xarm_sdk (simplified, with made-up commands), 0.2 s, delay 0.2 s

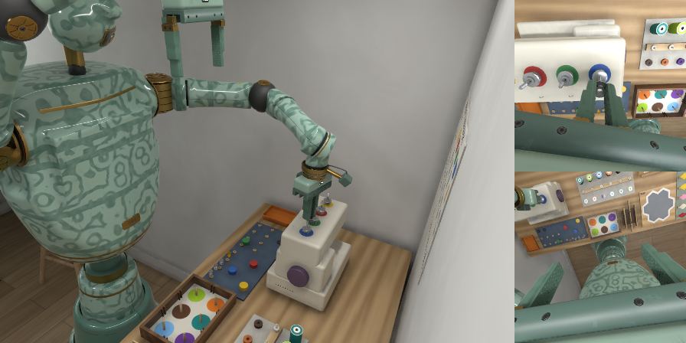R 381 11 712, 6 0 -100, 0 -100 0, 110. L 543 267 296, 1 -1 -100, -25 -97 0, 13. Base. Camera 801 -520 847, -42 78 -46, 87 50 4
right.set_servo_cartesian([381.3, 11.0, 712.4, 179.9, -3.4, -0.2])
right.set_gripper_position(850)
left.set_servo_cartesian([543.1, 267.3, 296.2, 179.9, -0.6, -14.4])
left.set_gripper_position(101)
base.move(0.0, 0.0, 0.0)

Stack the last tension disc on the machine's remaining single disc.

right.set_servo_cartesian([381.5, 10.8, 712.3, 180.0, -3.4, -0.2])
left.set_servo_cartesian([543.7, 266.8, 293.8, 179.9, -0.5, -14.5])
left.set_gripper_position(72)
base.move(0.2, -0.1, 0.0)
